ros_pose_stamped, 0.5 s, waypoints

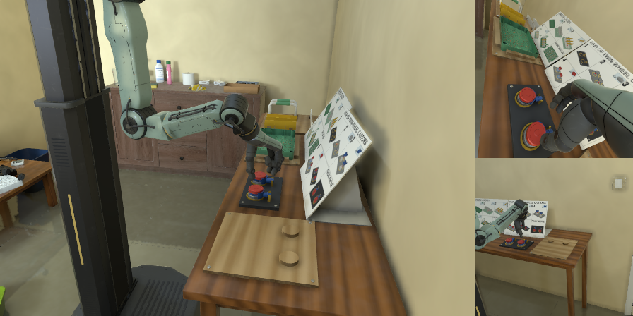R 490 -7 900, 1 0 -100, 76 64 0, 59, tips 19 18 149, 31 95 150, 9 96 149, -14 48 80. Base. Camera 515 -1022 1363, -10 92 -38, 99 11 1
pose: {position: {x: 0.4905, y: -0.0071, z: 0.8999}, orientation: {x: 0.422, y: 0.907, z: 0.001, w: 0.003}}
gripper: {position: 0.0587}
thumb: {thumb_x: 0.0193, thumb_y: 0.0175, thumb_z: 0.1491}
index: {index_x: 0.0309, index_y: 0.0952, index_z: 0.1497}
middle: {middle_x: 0.0086, middle_y: 0.0956, middle_z: 0.1495}
ring: {ring_x: -0.0137, ring_y: 0.0483, ring_z: 0.0797}
base: {forward: 0.0000, left: 0.0000, turn_left: 0.000}

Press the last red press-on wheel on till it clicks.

pose: {position: {x: 0.4545, y: -0.0641, z: 0.9297}, orientation: {x: 0.422, y: 0.907, z: 0.001, w: 0.001}}
gripper: {position: 0.0598}
thumb: {thumb_x: 0.0190, thumb_y: 0.0170, thumb_z: 0.1485}
index: {index_x: 0.0308, index_y: 0.0953, index_z: 0.1497}
ring: {ring_x: -0.0137, ring_y: 0.0484, ring_z: 0.0794}
